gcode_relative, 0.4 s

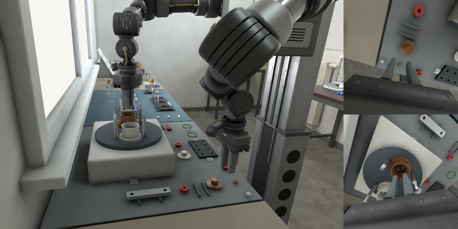R 525 -48 185, 0 0 -100, -69 -73 0, 13. L 242 251 76, 0 0 -100, 15 -99 0, 29. Base. Camera 554 829 454, -21 -92 -33, -98 21 4

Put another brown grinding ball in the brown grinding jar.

T1 G91 G1 X0.0 Y0.0 Z0.0 A0.0 B0.0 C0.0 S8.6
T2 G91 G1 X-41.2 Y43.2 Z-18.9 A0.0 B0.1 C-5.7 S29.5
